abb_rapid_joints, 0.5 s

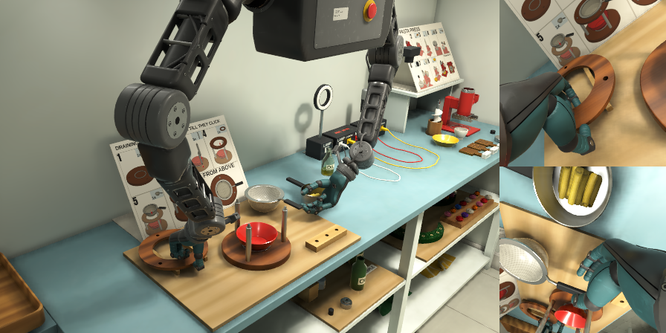R joints 19 49 -118 93 -93 -28 -63, 93 -110 863, 31 95 -9, -3 -8 -100, 32, tips 15 23 124, 24 70 125, 6 70 125, -10 40 66. L joints -29 52 -53 95 -59 -38 116, 134 297 800, 0 0 -100, -100 0 0, 19, tips 17 -22 106, 17 -69 107, 6 -43 73, -10 -40 65. Torso joints 700. Base. Camera -708 892 1538, 66 -63 -41, -69 -73 2
T_ROB_R: MoveAbsJ [18.7,49.1,-118.2,93.0,-93.1,-28.4,-62.8], vmax, fine, tool0;
T_ROB_R: g_MoveTo 32.0;
T_ROB_R: Set_thumb [14.9,23.3,124.2];
T_ROB_R: Set_index [23.7,70.4,125.0];
T_ROB_R: Set_middle [6.4,70.2,125.4];
T_ROB_R: Set_ring [-9.9,40.4,65.6];
T_ROB_L: MoveAbsJ [-28.7,51.6,-53.0,95.0,-58.9,-38.4,115.9], vmax, fine, tool0;
T_ROB_L: g_MoveTo 18.8;
T_ROB_L: Set_thumb [16.5,-22.2,106.3];
T_ROB_L: Set_index [17.2,-68.6,107.4];
T_ROB_L: Set_middle [6.1,-43.4,72.6];
T_ROB_L: Set_ring [-9.9,-40.3,64.7];
Set_torso [699.6];
Set_base [0.0,0.0,0.0];

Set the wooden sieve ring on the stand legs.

T_ROB_R: MoveAbsJ [18.7,49.1,-118.1,93.1,-93.0,-28.4,-62.9], vmax, fine, tool0;
T_ROB_R: g_MoveTo 32.1;
T_ROB_R: Set_thumb [14.9,22.6,124.3];
T_ROB_R: Set_index [23.7,70.4,124.9];
T_ROB_R: Set_ring [-9.8,40.4,65.7];
T_ROB_L: MoveAbsJ [-29.8,55.8,-53.8,101.3,-55.8,-41.5,114.1], vmax, fine, tool0;
T_ROB_L: g_MoveTo 2.1;
T_ROB_L: Set_thumb [17.5,-32.7,103.2];
T_ROB_L: Set_index [19.1,-57.4,103.1];
T_ROB_L: Set_middle [6.1,-43.4,66.9];
T_ROB_L: Set_ring [-9.9,-40.3,58.8];
